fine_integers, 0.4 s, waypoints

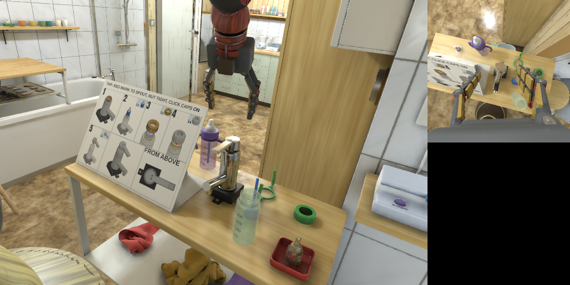R 552 249 290, 33 28 -90, 65 -76 0, 90. Camera 141 -274 503, 52 74 -43, 84 -54 8
55248,24903,29016,-27446,-10046,-6233,9002

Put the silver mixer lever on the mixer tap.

55125,24813,29113,-27439,-10057,-6231,9001
